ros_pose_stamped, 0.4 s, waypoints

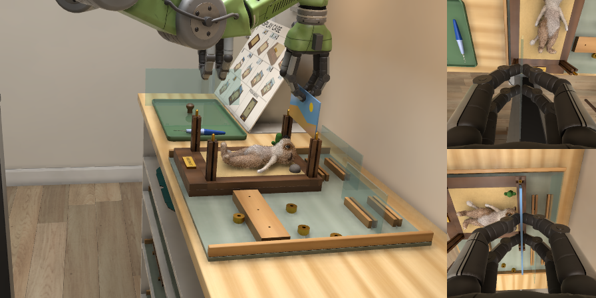R 557 23 188, 3 6 -100, 100 0 3, 0, tips 18 -6 146, 18 6 146, -18 6 146, -18 -6 146. L 372 75 216, 0 0 -100, 1 -100 0, 0, tips 19 6 146, 18 -6 146, -18 -6 146, -18 6 146. Base. Camera 108 -1015 455, 25 91 -34, 97 -24 7
right_pose: {position: {x: 0.5569, y: 0.0227, z: 0.1878}, orientation: {x: -0.708, y: -0.706, z: -0.030, w: 0.010}}
right_gripper: {position: 0.0000}
right_thumb: {thumb_x: 0.0183, thumb_y: -0.0061, thumb_z: 0.1457}
right_index: {index_x: 0.0184, index_y: 0.0061, index_z: 0.1461}
right_middle: {middle_x: -0.0184, middle_y: 0.0059, middle_z: 0.1463}
right_ring: {ring_x: -0.0184, ring_y: -0.0064, ring_z: 0.1456}
left_pose: {position: {x: 0.3720, y: 0.0749, z: 0.2164}, orientation: {x: 1.000, y: 0.003, z: -0.002, w: 0.001}}
left_gripper: {position: 0.0000}
left_thumb: {thumb_x: 0.0186, thumb_y: 0.0059, thumb_z: 0.1457}
left_index: {index_x: 0.0184, index_y: -0.0063, index_z: 0.1462}
left_middle: {middle_x: -0.0184, middle_y: -0.0062, middle_z: 0.1459}
left_ring: {ring_x: -0.0184, ring_y: 0.0061, ring_z: 0.1456}
base: {forward: 0.0000, left: 0.0000, turn_left: 0.000}

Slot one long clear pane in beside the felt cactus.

right_pose: {position: {x: 0.5564, y: 0.0271, z: 0.1780}, orientation: {x: -0.708, y: -0.707, z: -0.013, w: -0.008}}
right_gripper: {position: 0.0008}
right_thumb: {thumb_x: 0.0182, thumb_y: 0.0198, thumb_z: 0.1294}
right_index: {index_x: 0.0184, index_y: -0.0304, index_z: 0.1197}
right_middle: {middle_x: -0.0184, middle_y: -0.0311, middle_z: 0.1193}
right_ring: {ring_x: -0.0184, ring_y: 0.0285, ring_z: 0.1207}
left_pose: {position: {x: 0.3718, y: 0.0747, z: 0.2166}, orientation: {x: 1.000, y: 0.005, z: 0.000, w: 0.001}}
left_thumb: {thumb_x: 0.0186, thumb_y: -0.0182, thumb_z: 0.1307}
left_index: {index_x: 0.0184, index_y: 0.0298, index_z: 0.1202}
left_middle: {middle_x: -0.0184, middle_y: 0.0291, middle_z: 0.1206}
left_ring: {ring_x: -0.0184, ring_y: -0.0288, ring_z: 0.1212}
base: {forward: 0.0002, left: 0.0000, turn_left: 0.000}
